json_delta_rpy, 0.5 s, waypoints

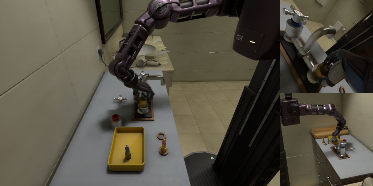R 457 -93 916, 0 -1 -100, -98 -22 0, 46, tips 13 10 104, 20 68 105, 5 69 105, -8 34 55, -18 33 50. Base. Camera 504 477 1321, -5 -84 -54, -100 8 -3

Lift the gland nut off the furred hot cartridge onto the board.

{"arm": {"position": {"x": -1.4, "y": -0.8, "z": -0.6}, "rotation": {"roll": 0.5, "pitch": 0.2, "yaw": -62.6}, "grip": 0.57, "thumb": {"thumb_x": -0.2, "thumb_y": -0.4, "thumb_z": 0.1}, "index": {"index_x": -0.1, "index_y": 0.4, "index_z": 0.0}, "middle": {"middle_x": 0.1, "middle_y": 0.3, "middle_z": -0.4}, "ring": {"ring_x": -0.1, "ring_y": 0.3, "ring_z": -0.3}, "little": {"little_x": 0.2, "little_y": -0.1, "little_z": 0.0}}}
